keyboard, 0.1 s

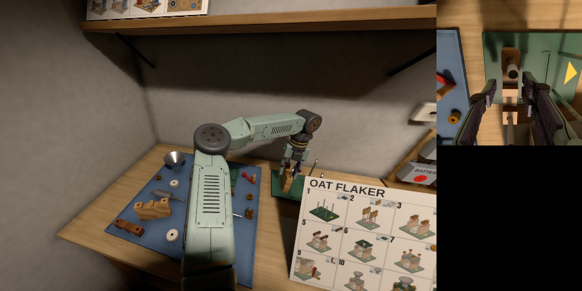R 311 459 474, 0 100 0, 96 0 -29, 42. Base. Camera 549, 0 56 83, 100 0 0

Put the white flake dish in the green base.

> a2 r17 w1 e2 z11
